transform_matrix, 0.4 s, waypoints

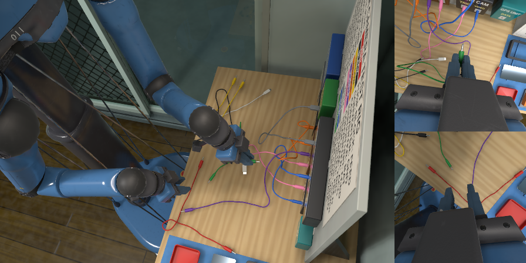R 307 -115 185, 34 34 -88, 72 -70 0, 28. L 494 -18 269, 44 4 -89, 6 -100 -1, 8. Base. Camera 599 -380 1156, -27 41 -87, 95 28 -16
right matrix: 0.609 0.717 0.337 0.307 0.630 -0.697 0.344 -0.115 0.482 0.003 -0.876 0.185; gripper: 0.028
left matrix: 0.894 0.057 0.445 0.494 0.047 -0.998 0.035 -0.018 0.446 -0.011 -0.895 0.269; gripper: 0.008
base: 0.000 0.000 0.000

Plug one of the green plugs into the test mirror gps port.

right matrix: 0.613 0.717 0.331 0.307 0.628 -0.697 0.346 -0.114 0.479 -0.004 -0.878 0.185
left matrix: 0.934 0.012 0.357 0.554 0.009 -1.000 0.008 -0.082 0.357 -0.004 -0.934 0.248; gripper: 0.000
